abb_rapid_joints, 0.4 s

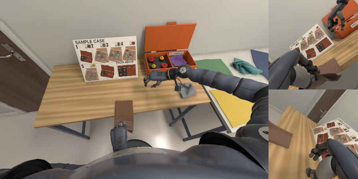R joints 48 59 -74 101 -67 32 120, 484 -160 963, 10 29 -95, 32 89 31, 26, tips 15 26 124, 24 67 125, 7 67 125, -10 40 66, -21 39 60. L joints 7 28 -100 122 -72 -97 88, 256 29 937, 60 -3 -80, -80 3 -60, 0, tips 15 -38 124, 24 -48 125, 6 -49 126, -10 -43 56, -22 -42 51. Torso joints 829. Base. Head -8 58. Camera 119 -10 1526, 52 -7 -85, -14 -99 0
T_ROB_R: MoveAbsJ [48.4,59.2,-74.1,100.5,-66.6,31.8,119.8], vmax, fine, tool0;
T_ROB_R: g_MoveTo 26.1;
T_ROB_R: Set_thumb [14.9,26.3,124.4];
T_ROB_R: Set_index [23.9,67.4,125.0];
T_ROB_R: Set_middle [6.5,67.2,125.3];
T_ROB_R: Set_ring [-10.0,40.1,65.7];
T_ROB_R: Set_little [-21.5,38.8,59.7];
T_ROB_L: MoveAbsJ [6.8,27.5,-99.7,122.2,-72.0,-97.2,87.9], vmax, fine, tool0;
T_ROB_L: g_MoveTo 0.0;
T_ROB_L: Set_thumb [14.5,-38.2,124.3];
T_ROB_L: Set_index [24.2,-48.3,125.1];
T_ROB_L: Set_middle [6.4,-48.9,126.2];
T_ROB_L: Set_ring [-10.0,-43.4,55.7];
T_ROB_L: Set_little [-21.7,-41.6,50.9];
Set_torso [828.8];
Set_base [0.0,0.0,0.0];
Set_head [-7.9,58.1];

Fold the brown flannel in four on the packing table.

T_ROB_R: MoveAbsJ [48.4,59.2,-74.1,100.4,-66.5,31.9,119.7], vmax, fine, tool0;
T_ROB_R: g_MoveTo 26.0;
T_ROB_R: Set_thumb [15.1,25.8,124.3];
T_ROB_R: Set_index [23.9,67.3,125.0];
T_ROB_R: Set_ring [-10.0,40.0,65.7];
T_ROB_R: Set_little [-21.1,39.4,59.9];
T_ROB_L: MoveAbsJ [8.0,27.4,-96.8,125.3,-65.6,-96.5,84.3], vmax, fine, tool0;
T_ROB_L: Set_thumb [21.3,-80.4,99.3];
T_ROB_L: Set_index [16.6,-28.1,114.4];
T_ROB_L: Set_middle [2.6,-26.6,110.7];
T_ROB_L: Set_ring [-10.1,-43.1,55.7];
T_ROB_L: Set_little [-21.3,-41.5,51.0];
